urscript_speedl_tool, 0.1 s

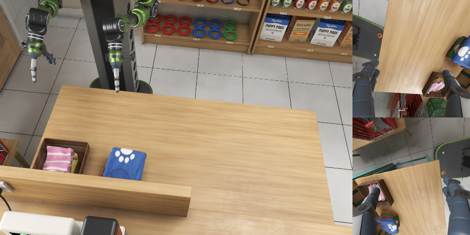R -572 1133 1008, 1 98 -22, 27 20 94, 126, tips 0 -75 146, 12 73 147, -12 73 147. L -231 1134 966, -4 98 -21, 15 -20 -97, 126, tips 0 75 146, 12 -74 147, -12 -74 147. Base. Camera 1356, 3 83 56, 100 -4 0

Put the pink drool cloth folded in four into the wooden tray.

speedl(in_tool([0.004, 0.007, -0.003, 0.00, 0.00, 0.00]), a=5) # right
rq_move(1) # right
set_thumb([0.000, 0.000, 0.000]) # right
set_index([0.000, 0.000, 0.000]) # right
set_middle([0.000, 0.000, 0.000]) # right
speedl(in_tool([0.002, -0.009, 0.005, -0.04, 0.11, -0.04]), a=5) # left
rq_move(0) # left
set_thumb([0.000, 0.000, 0.000]) # left
set_index([0.000, 0.000, 0.000]) # left
set_middle([0.000, 0.000, 0.000]) # left
set_base([0.000, 0.000, 0.00])
